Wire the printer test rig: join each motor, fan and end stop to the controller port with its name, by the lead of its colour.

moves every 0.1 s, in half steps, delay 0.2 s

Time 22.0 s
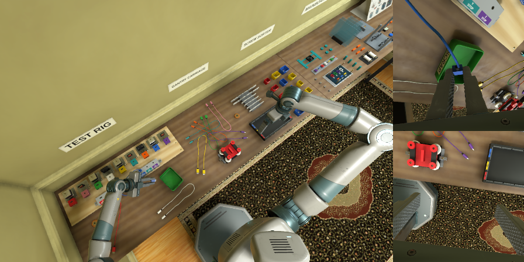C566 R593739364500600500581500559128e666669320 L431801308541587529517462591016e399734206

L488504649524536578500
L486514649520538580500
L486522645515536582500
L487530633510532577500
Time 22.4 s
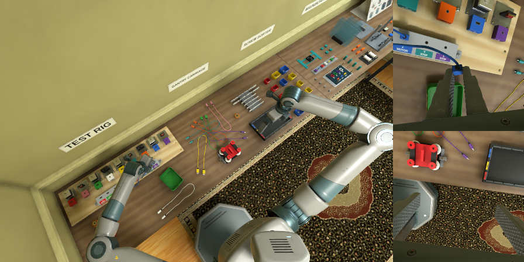C566 R593739365500600500581500559128e666669320 L428799334505592538555466576016e406728229

L488540615506526569500
L491554582504518548500
L494568548502512530500
L495576518501506514500
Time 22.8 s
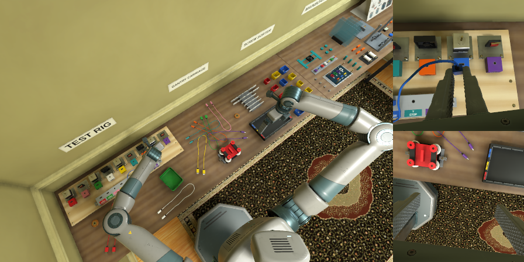C566 R593739365500600500581500559128e666669320 L426803356476586544577489563016e416728247

L496576504
L496562498
L500544496
L500524496
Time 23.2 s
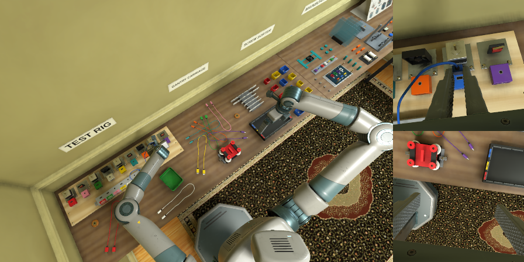C566 R593739364500600500581500559128e666669320 L425817363467582547581500558016e422736255

hold
hold
hold
hold
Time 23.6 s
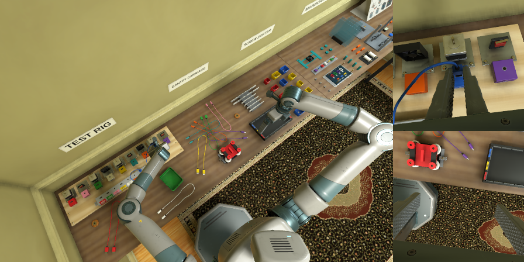C566 R593739365500600500581500559128e666669320 L425821363467582547581500558016e422738255

hold
L498500496
hold
L498500496
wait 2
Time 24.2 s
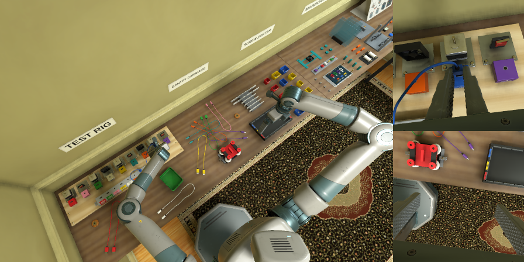C566 R593739365500600500581500559128e666669320 L425821363467582547581500559016e422738255

hold
L500506496500500502500
L502510496500498502500
L502518494
L502520494
L500524494
L502528494
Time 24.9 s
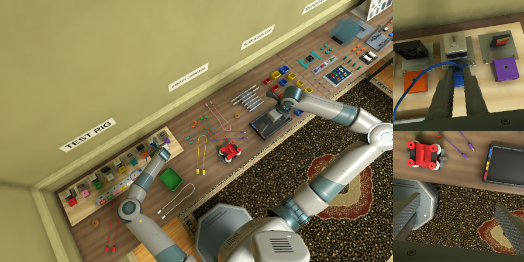C566 R593739365500600500581500559128e666669320 L425823362466582546581500559016e422739255

L502534494
L503536492
L503536492
hold
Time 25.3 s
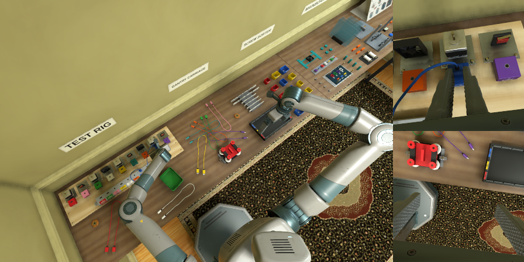C566 R593738364500600500581500559128e666669320 L426824362464580548580500559016e423741255

hold
hold
hold
L500514494
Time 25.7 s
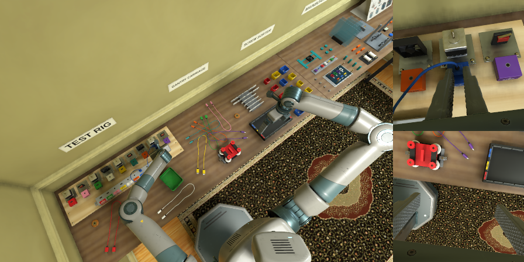C566 R593739364500600500581500559128e665669320 L426825362464580548581500559016e423742255

L500504496
L500500496
L500498496496500498512
hold
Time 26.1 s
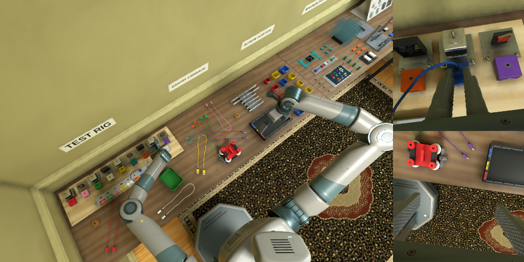C566 R593739365500600500581500559128e666669320 L426825362465581547581500559016e423741255

hold
hold
hold
L502494494
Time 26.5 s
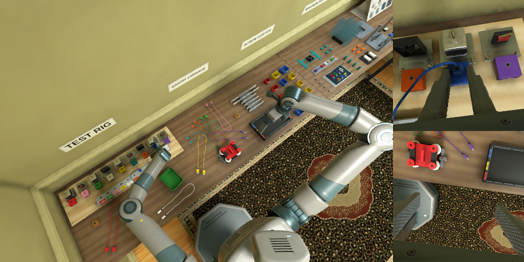C566 R593739365500600500581500559128e666669320 L426825362466582546581501559028e423741255

L505484488
L514466479
L521452468
L534438451e478452476
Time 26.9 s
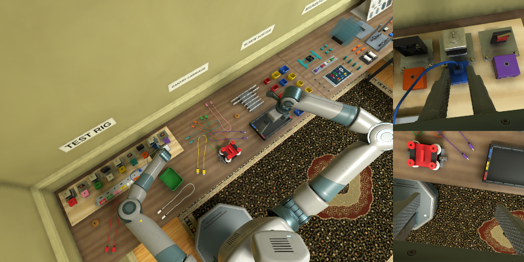C566 R593739365500600500581500559128e666669320 L427822361466582546581501559028e422739254

L546432434e474444470
L555428422
L559428415
L561426413
